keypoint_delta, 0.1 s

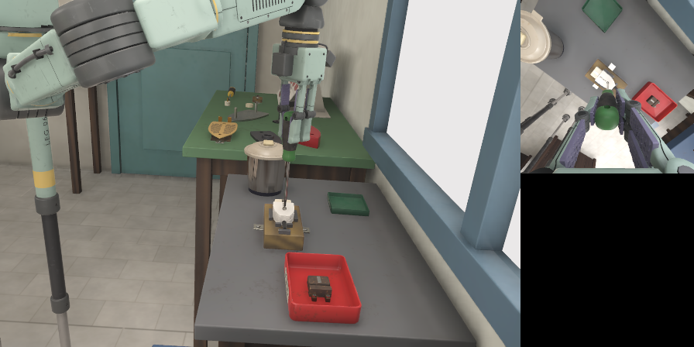R 71 204 793, 0 100 0, 63 0 -77, 28. Base. Camera 1123, 2 35 94, 100 -6 0

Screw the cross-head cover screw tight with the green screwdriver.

R499499500494501476505501522 B500500500
